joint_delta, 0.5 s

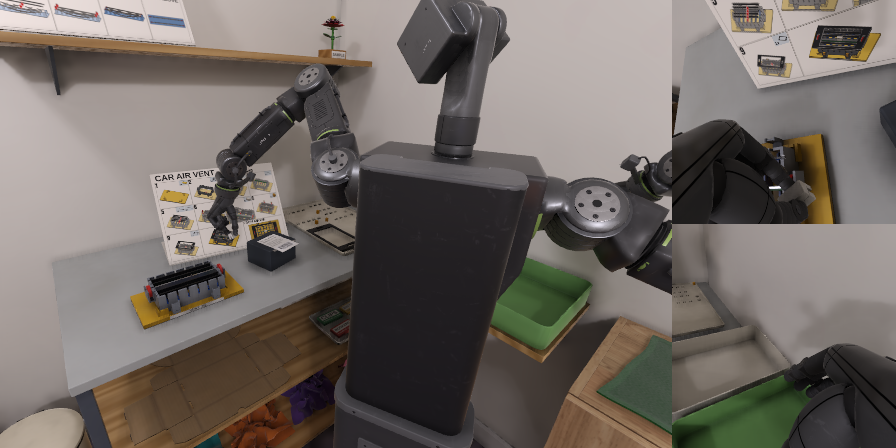R joints -40 68 66 140 106 -72 35, 327 -267 308, -11 51 -85, 98 18 -2, 81, tips 13 -10 103, 18 89 104, 3 90 105, -11 90 102, -24 88 86. L joints 128 26 104 121 -98 -36 -47, 150 569 159, 0 -40 -92, 12 -91 39, 2, tips 14 -29 105, 14 -50 105, 6 -38 53, -9 -36 47, -18 -35 43. Torso joints 733. Base. Camera -541 -45 578, 85 36 -40, 40 -91 4

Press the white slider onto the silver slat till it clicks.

R500499501501500499501500t500500500i500500500r500500500l500500500 L578594469483646501245498t501492498i501508497m500500500r500501500l500500500
